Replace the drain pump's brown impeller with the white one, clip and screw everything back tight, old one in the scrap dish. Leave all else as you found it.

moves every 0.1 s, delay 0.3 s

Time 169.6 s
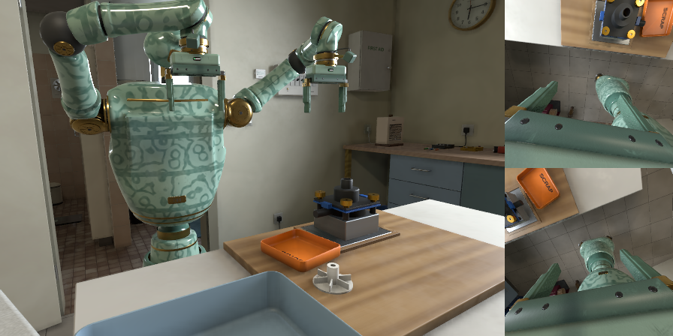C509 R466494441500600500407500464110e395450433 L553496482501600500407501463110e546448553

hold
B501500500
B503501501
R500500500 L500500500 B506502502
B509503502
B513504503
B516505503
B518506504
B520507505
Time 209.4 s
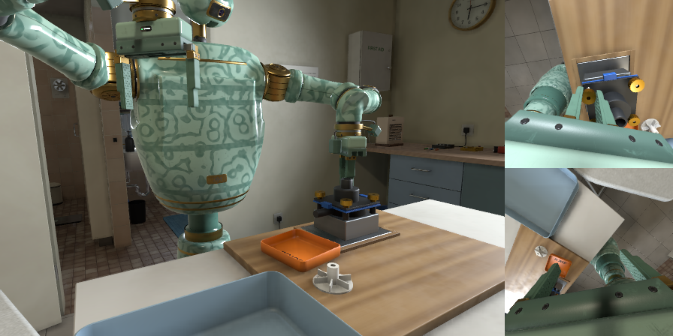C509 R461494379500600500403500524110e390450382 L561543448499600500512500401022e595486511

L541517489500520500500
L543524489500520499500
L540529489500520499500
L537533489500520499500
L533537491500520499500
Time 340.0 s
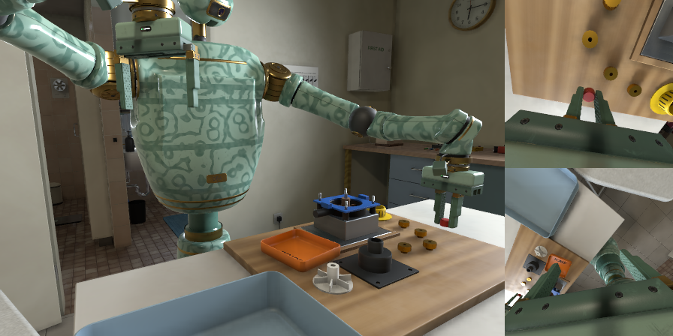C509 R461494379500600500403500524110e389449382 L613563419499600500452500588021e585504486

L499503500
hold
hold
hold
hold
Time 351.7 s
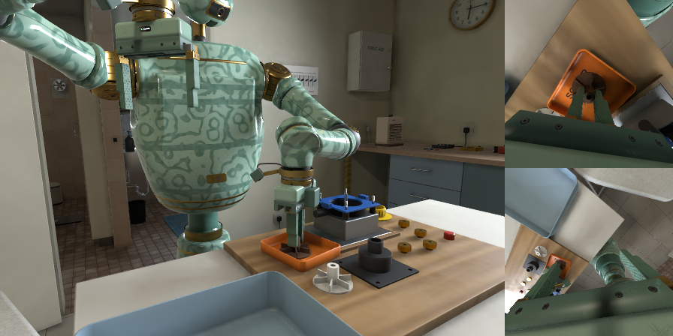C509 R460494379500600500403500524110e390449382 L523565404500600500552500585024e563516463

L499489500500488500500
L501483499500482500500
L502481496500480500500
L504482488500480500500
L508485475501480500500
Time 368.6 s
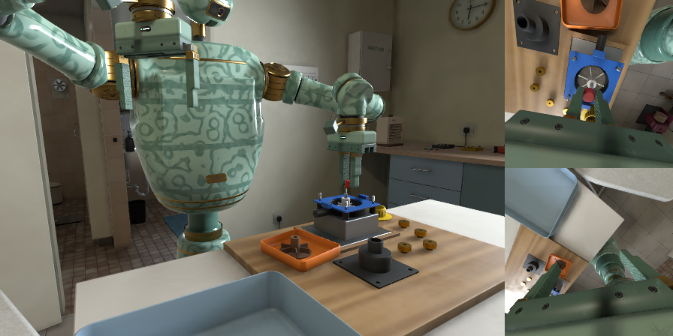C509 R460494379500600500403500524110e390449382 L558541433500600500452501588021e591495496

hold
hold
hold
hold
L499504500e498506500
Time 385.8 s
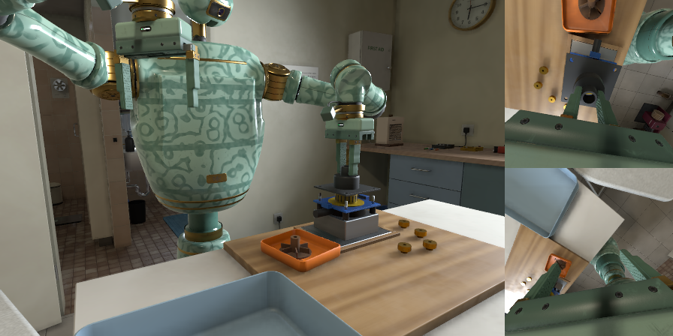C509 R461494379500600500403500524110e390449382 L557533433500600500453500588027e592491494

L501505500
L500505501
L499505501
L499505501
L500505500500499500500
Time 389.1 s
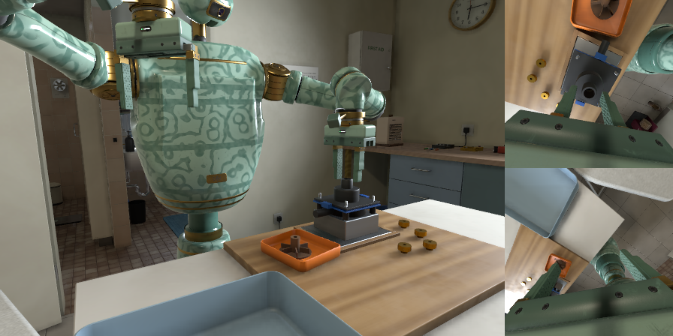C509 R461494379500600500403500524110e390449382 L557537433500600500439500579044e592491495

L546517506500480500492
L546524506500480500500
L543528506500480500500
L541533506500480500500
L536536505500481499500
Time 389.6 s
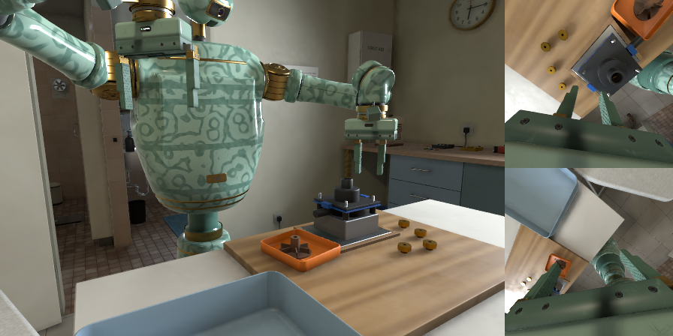C509 R461494379500600500403500524110e389449382 L573535435500600500412500548036e594487503

L529539504500481499500
L522538503500480499500
L512528502499480499500
L504518501499482499500
L500509500500489500500
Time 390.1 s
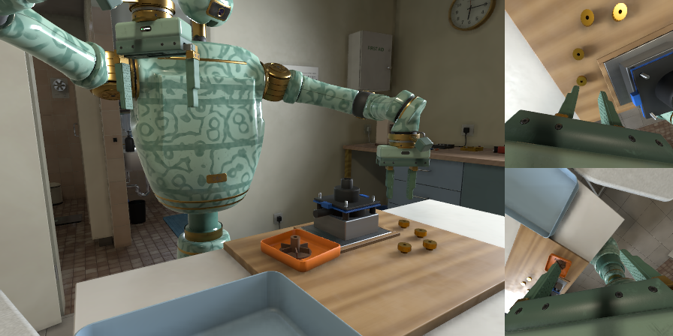C509 R461494379500600500403500524110e389449382 L593552438499600501401499513036e593491509

L499504500
hold
hold
hold
hold
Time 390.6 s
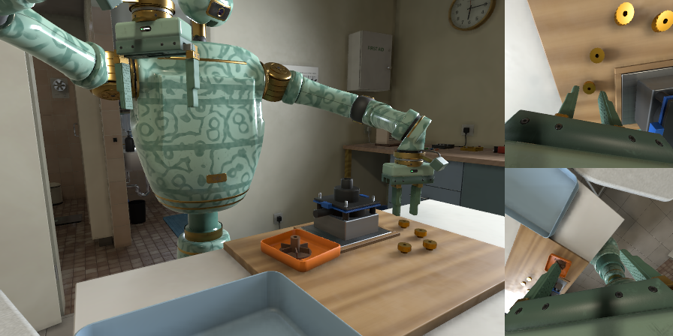C509 R460494379500600500403500524110e389449382 L597561439500600500401500488036e592495509

hold
L500504500500492500500
L500509500500484500500
L499513500500480500500
L499514500500480500500
L499512500499480500500
L500509501499482499500
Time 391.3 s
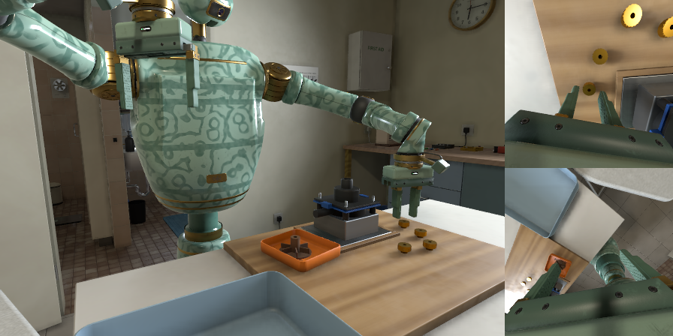C509 R460494379500600500403500524110e390449382 L597563439500600500402500481036e592495509

L500505501500489500500
L500501500500496500500
L500499500
L500499500500500500464
hold
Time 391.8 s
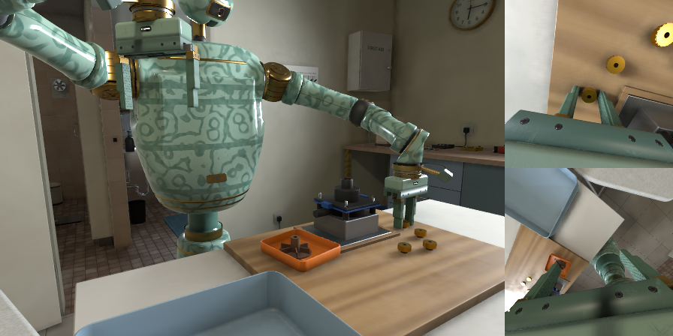C509 R460494379500600500403500524110e390449382 L597569439500600500415500448036e591497508

hold
hold
L500498501
L499491501
L498480501500499500500
L489468503500492500500
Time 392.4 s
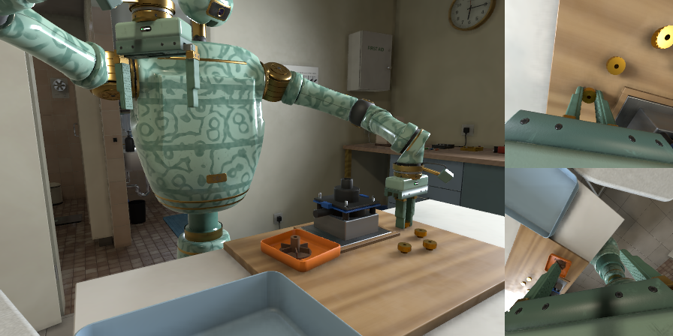C509 R461494379500600500403500524110e390449382 L597569439500600500415500447022e591497508

L479459505500484500500
L470457508500480500500
L463461510500480500500
L458465512500480500500
L456469513501480501500
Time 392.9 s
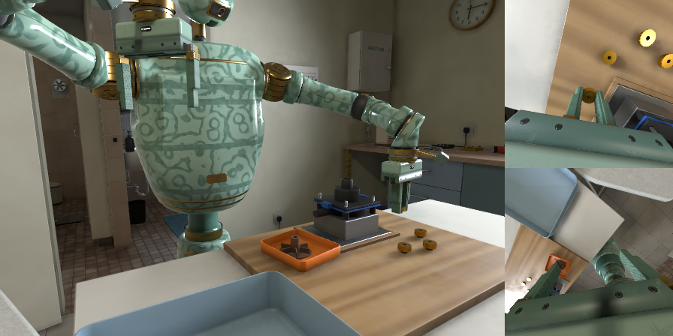C509 R461494379500600500403500524110e390449382 L592557440500600499422500438022e593492511

L455475513501480501500
L456482513500480501500
L467492510500480501500
L480501506500478501500
L491504502500468501500
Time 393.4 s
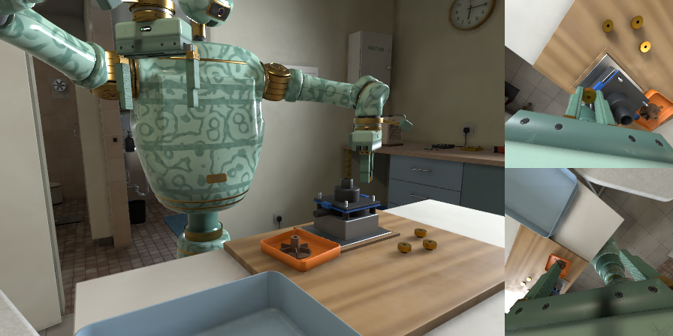C509 R460494379500600500403500524110e390449382 L571540445501600500449500414022e595485513

L497502501500461501500
L499500500500472501500
hold
L500499500
hold
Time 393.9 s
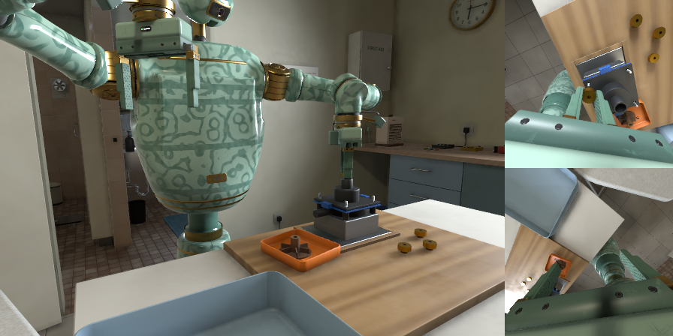C509 R461494379500600500403500524110e390449382 L561539448500600500498500400022e595484511

hold
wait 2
L500506500
L500512500
L500515501
L500514501
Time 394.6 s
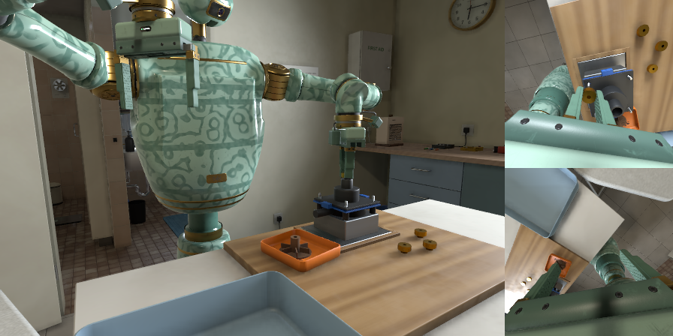C509 R460494379500600500403500524110e389449382 L561539448500600500507500400022e595484511

L499513500
L499511500500503499504
L500507500500522499500
L500502501500543500500
L500501500500553500500
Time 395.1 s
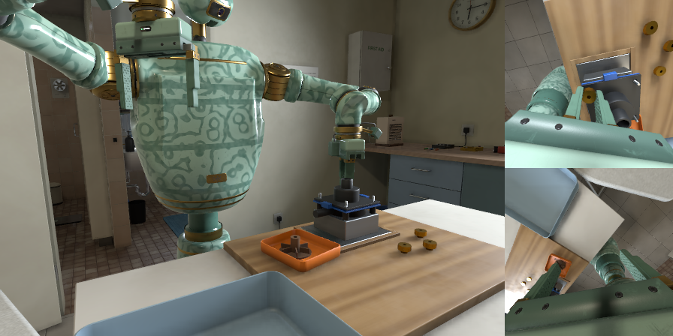C509 R460494379500600500403500524110e389449382 L561547448500600500507500400022e594487511

L500501500500555500500
L500501500500556500500
L500501500500555500500
L500501500500555500500
L500501500500556499500
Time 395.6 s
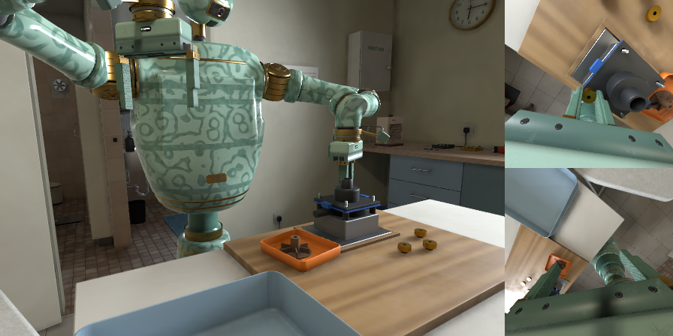C509 R460494380500600500403500524110e390449382 L561548448500600500432500426023e594489511

L500501500499555499500
L500501500500556500500
L500501500500555499500
L500501500500556499500
L500501500500556500500e498508501
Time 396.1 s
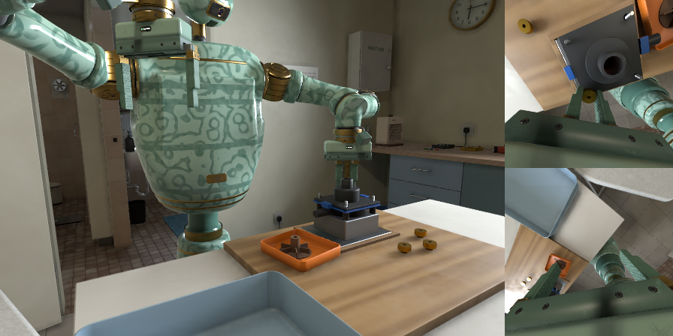C509 R460494379500600500403500524110e390449382 L561548448500600500402500518023e594490512

L500501500500555500500
L500501500500555499500
L500501501499556499500
L500501501499556499500
L500501501500556499500
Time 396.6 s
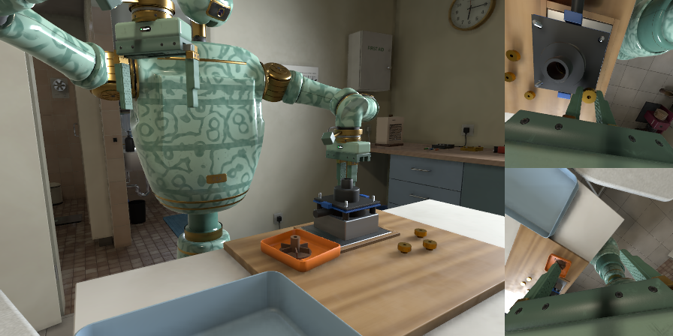C509 R460494379500600500403500524110e389450382 L561548448500600500463500593022e593493512

L500501501500555500500
L500501501500556500500
L500501501500556499500
L500501501500555499500
L500501501500556500500
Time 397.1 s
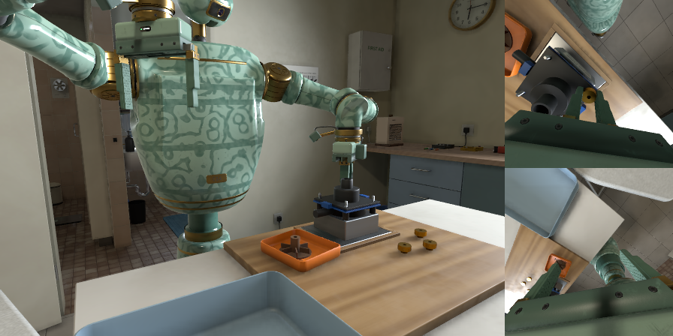C509 R460494379500600500403500524110e389450382 L561548448500600500559500581022e592495512

L500501501500556500500
L500501502500556499500
L500501502500556499500
L500501502500555500500e496509502
L500501502500552500500
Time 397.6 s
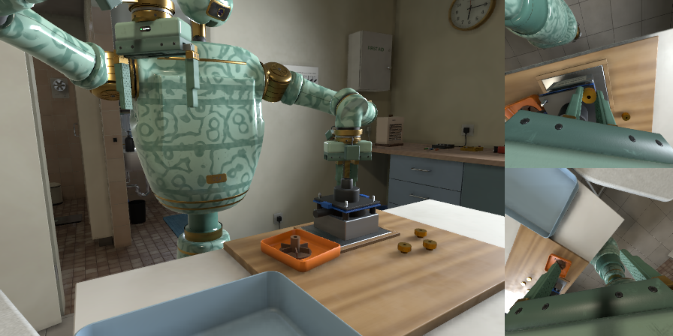C509 R460494379500600500403500524110e390450382 L561548447500600500600500492022e592497512

L500501502500533500500
L501501502500513500500
hold
hold
L500500501
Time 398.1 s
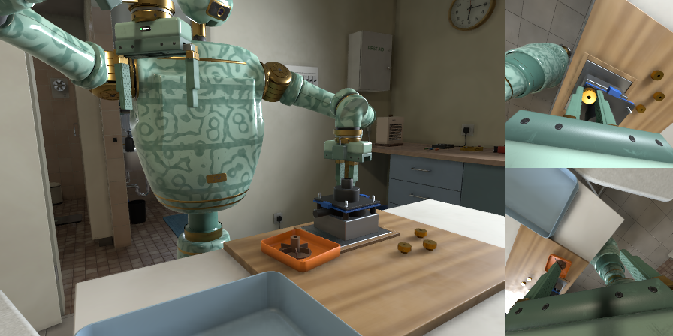C509 R460494379500600500403500524110e389449382 L561548447500600500565500424022e590500513

hold
hold
hold
L500499501
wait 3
L500500501500496500510
L500500501500477500508
L500501501500457500500
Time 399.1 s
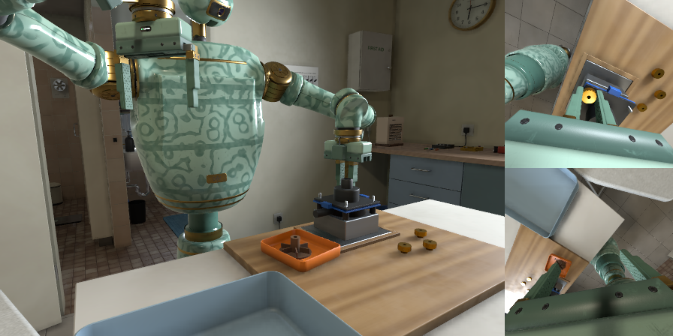C509 R461494379500600500403500524110e389449382 L561548447500600500564500423022e590500513

L500500500500447500500
L500500500500446500500
L500499500500446500500
L500499501500446500500
L500500501500445501500
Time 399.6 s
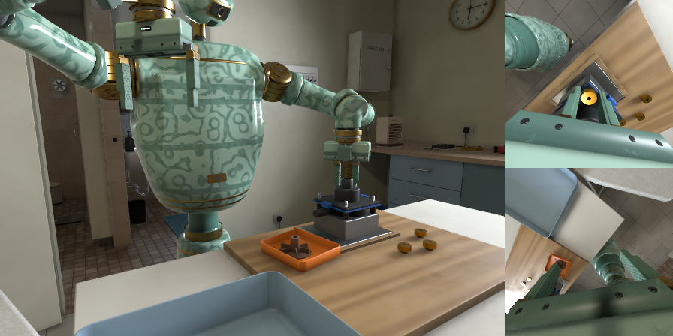C509 R461494379500600500403500524110e390449382 L561548448500600500594500465030e591498513

L500500500500445501500
L500499500500446500500
L499499500500445500500
L499499500500445500500
L500499500500445500500
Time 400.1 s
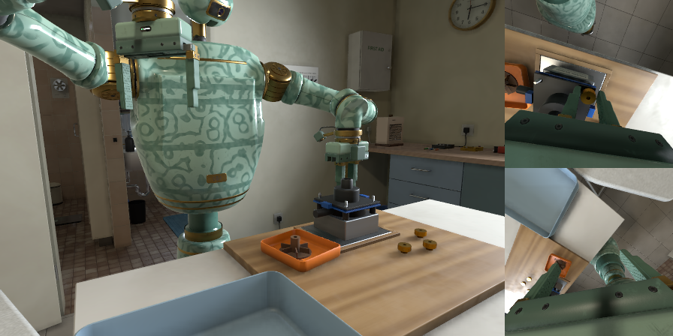C509 R460494379500600500403500524110e389449382 L561548448500600500585500552030e592495513

L500500500500445501500
L500500500500445501500
L500499500500445500500
L500499501500445500500
L500499500500445501500
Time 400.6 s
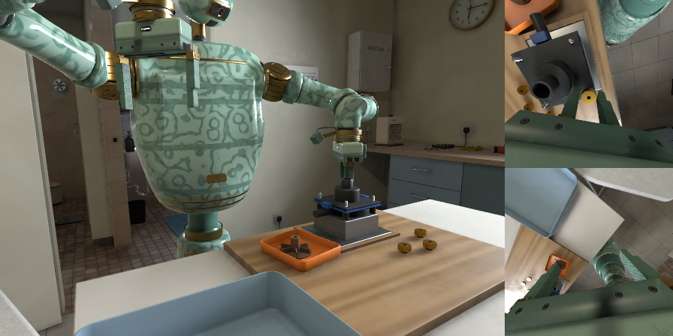C509 R460494379500600500403500524110e389449382 L561548448500600500492500600030e593493512

L499500500500445501500
L499500500500444501500
L499500501500446501500
L500499500500446500500
L500499500500445500500
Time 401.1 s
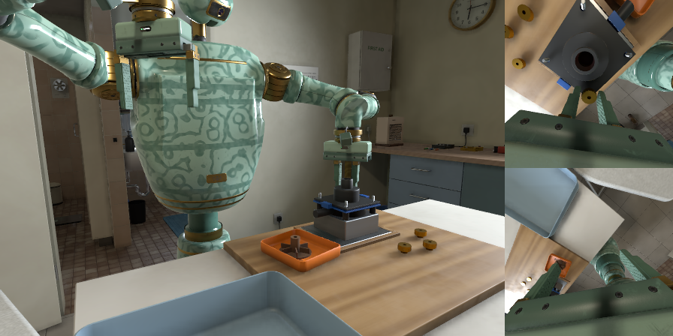C509 R460494379500600500403500524110e389449382 L561548448500600500411500545030e593491512

L500500500500445501500
L500499501500445501500
L500499501500445500500
L500499500500446500500
L500500500500445501500
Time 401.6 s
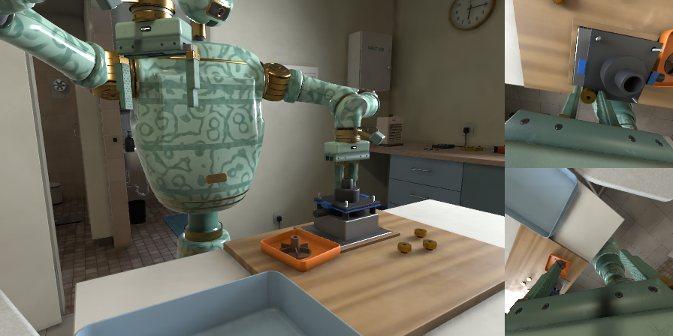C509 R460494379500600500403500524110e389449382 L561548448500600500409500458030e594489511

L499500500500453501487
L500499501500490500500
L499499500500531500500
L499499500500552500500
L499499500500556500493e498507501
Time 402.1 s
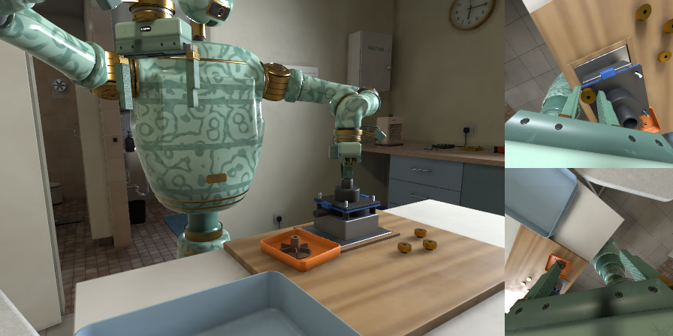C509 R460494379500600500403500524110e390449382 L561548448500600500487500401030e594487511

L500499500500557499504
L500499500499555499500
L500499500500556500500
L500499500500556500500
L500499500500556499500
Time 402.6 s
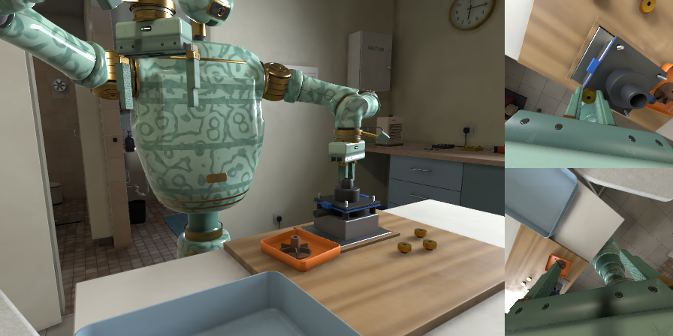C509 R461494379500600500403500524110e389449382 L561548448500600500424500435022e594490511

L500499500499556499500
L500499500499555500500
L500499500500555499500
L500499500500556499500
L500499500499556500500
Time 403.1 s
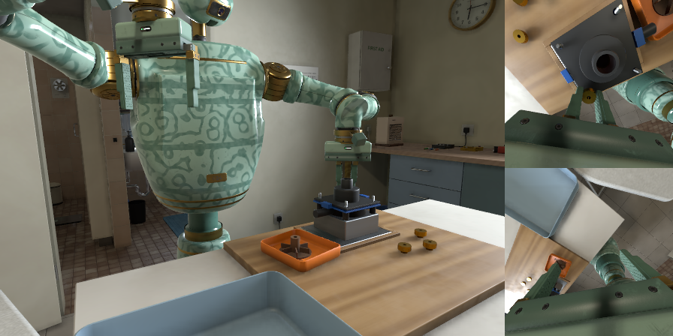C509 R461494379500600500403500524110e389449382 L561548448500600500405500531023e593491512

L500499500499555499500
L500499500499555499500
L500499500499556499500
L500499500499556499500
L500500500499556500500
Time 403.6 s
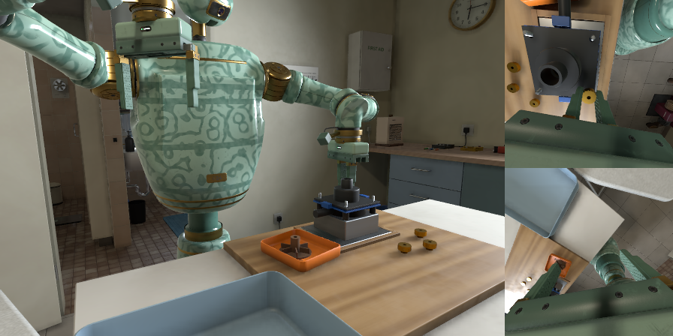C509 R460494379500600500403500524110e389449382 L561548448500600500477500597023e593493512

L500500500500555500500
L500500500500555500500
L500500500499555500500e498508502
L500500500499555499500
L500500500499556499500
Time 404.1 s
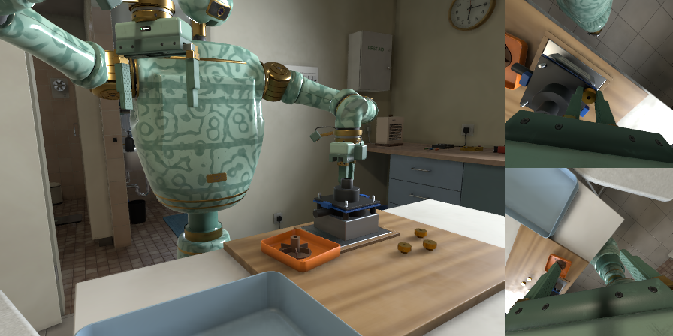C509 R460494379500600500403500524110e389449382 L561548448500600500571500570022e592495512

L500500500500557500500
L500500501500557500500
L500500501500555500500
L500500501500552499500
L500500501499533500500
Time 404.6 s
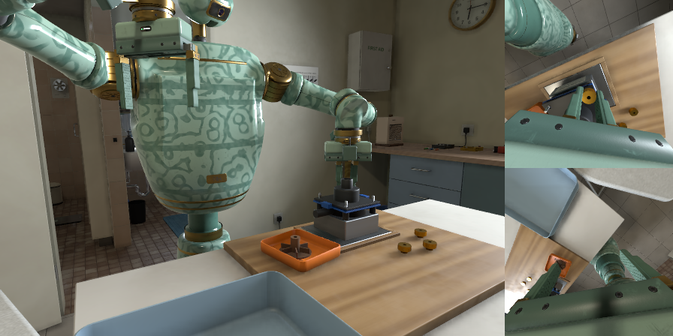C509 R460494379500600500403500524110e390450382 L561548448500600500597500476022e591498512

L500500501500513500500
hold
hold
L500500501500477500510
L500500501500454500508
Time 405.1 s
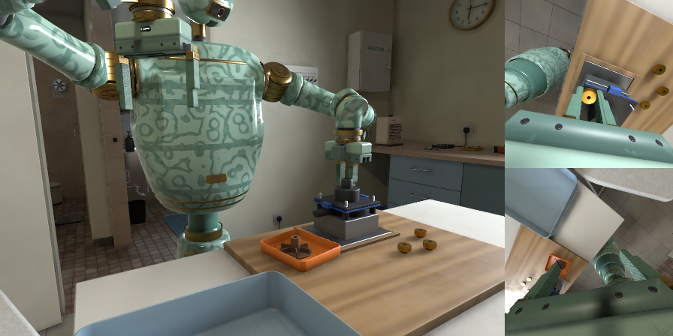C509 R460494379500600500403500524110e389450382 L561548447500600500558500419023e591500513

L500499500500445500500
L500499500500443500500
L499499500500443500500
L499499500500444500500
L500500500500445501500e499499498
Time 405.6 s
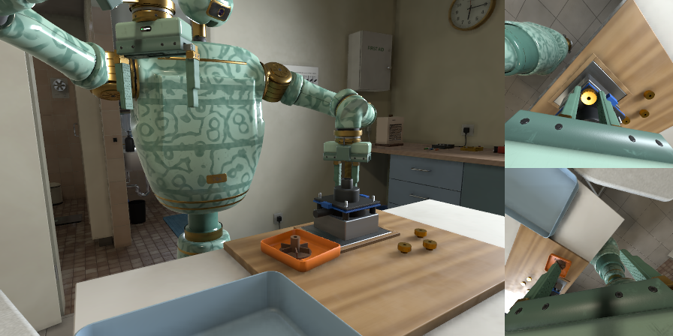C509 R461494379500600500403500524110e390450382 L561548448500600500591500458030e591498513

L500500500500444501500
L500500501500445500500
L500499500500445500500
L499499500500445501500
L500499500500444501500
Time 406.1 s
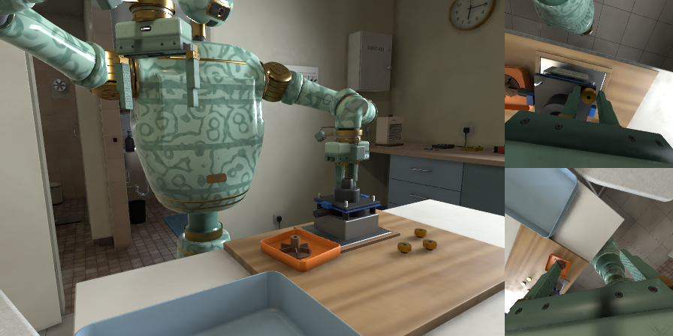C509 R461494379500600500403500524110e389449382 L561548448500600500582500557030e592496513

L500500500500444500500
L500500500500445500500
L499499501500445501500
L500499501500444501500
L500500500501444501500
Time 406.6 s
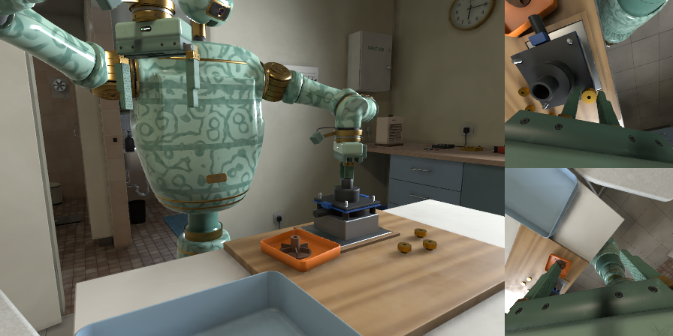C509 R460494379500600500403500524110e389449382 L561548448500600499505501600030e593493512

L500500500501445500500
L499499500500445500500
L499499500500445500500
L500500501500444501500
L500500500500445501500
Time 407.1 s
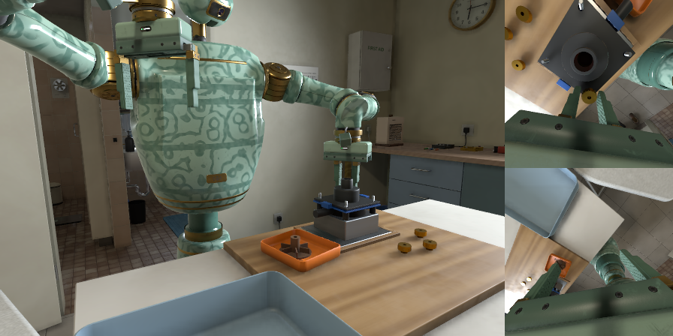C509 R461494379500600500403500524110e389449382 L561548448500600500412500547030e593491511

L500499500500444500500
L500499500500444500500
L499499500500444500500
L500500501500445501500
L500500501499445501500
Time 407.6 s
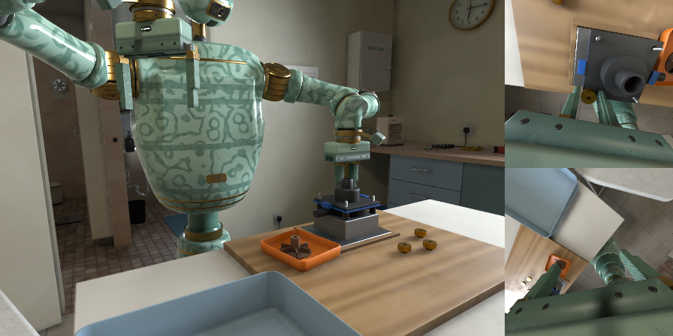C509 R461494379500600500403500524110e389449382 L561548448500600500414500450030e594489511

L500500500499451500487
L500499500500489500500
L500499500500531500500
L500499500500552499500
L500499500500556499500
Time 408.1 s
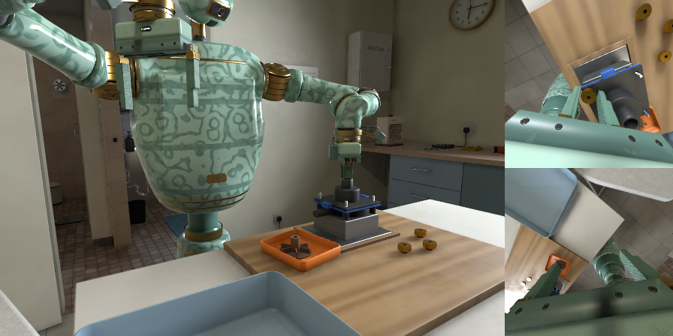C509 R461494379500600500403500524110e390449382 L561548448500600500495500400030e594488511

L500499500500557500493
L500499500500556500504
L500499500500555499500
L500499500500555499500
L500499500500555499500
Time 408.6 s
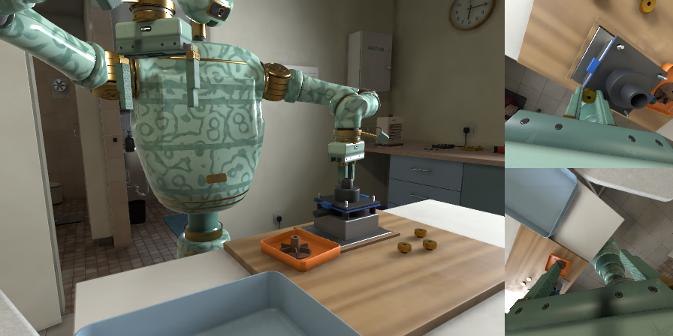C509 R461494379500600500403500524110e389449382 L561548448500600500424500435023e594489511

L500499500500557499500e498507501
L500499500500556499500
L500499500500556499500
L499499500500555499500
L499499500499556499500
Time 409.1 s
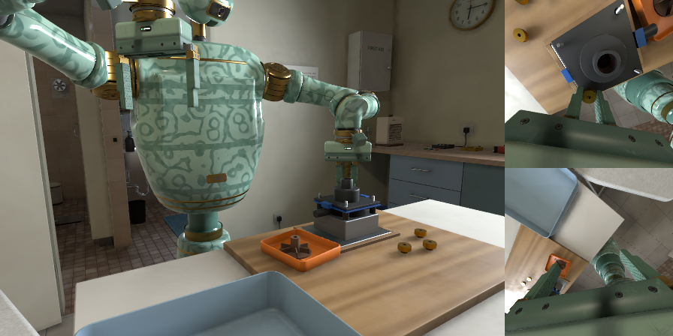C509 R461494379500600500403500524110e389449382 L561548448500600500405500530023e593491512

L499500500499557500500
L499500500500556500500
L499500500500555499500
L499500500499555500500
L499500500499555500500
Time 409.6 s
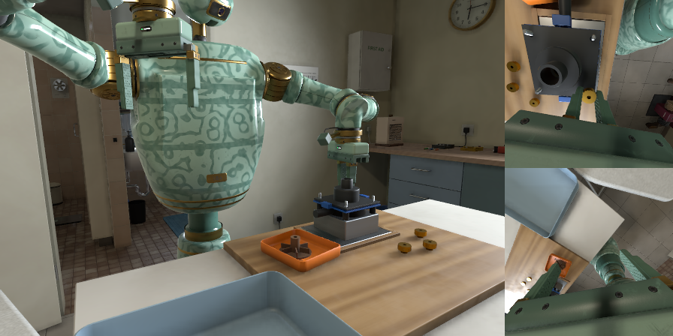C509 R461494379500600500403500524110e389449382 L561548448500600500477500597023e593493512

L499500501499555500500
L500500501499555500500
L500500501500555500500
L500500501500555500500
L500500501499556500500
